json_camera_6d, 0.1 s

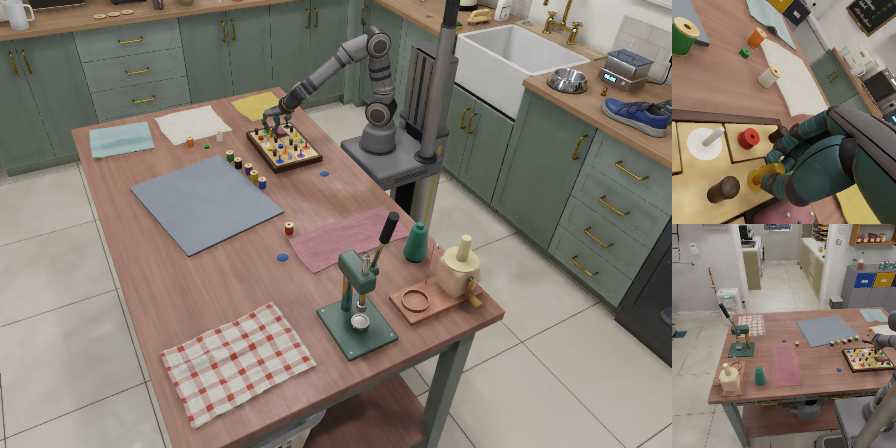R -248 -360 1977, -12 71 70, -91 -36 20, 9, tips 13 28 104, 20 49 105, 5 50 105. Base. Camera 1084, 4 -76 -65
{"arm": {"position": [-0.248, -0.360, 1.977], "rotation": [-0.391, 0.610, -0.689, -0.912, -0.356, 0.202], "gripper": 0.009, "thumb": [0.013, 0.028, 0.104], "index": [0.020, 0.049, 0.105], "middle": [0.005, 0.050, 0.105]}, "base": [0.000, 0.000, 0.000]}

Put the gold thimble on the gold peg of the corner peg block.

{"arm": {"position": [-0.247, -0.356, 1.980], "rotation": [-0.392, 0.618, -0.682, -0.913, -0.355, 0.203], "gripper": 0.000, "thumb": [0.013, 0.033, 0.103], "index": [0.020, 0.047, 0.104], "middle": [0.005, 0.048, 0.104]}, "base": [0.000, 0.000, 0.000]}
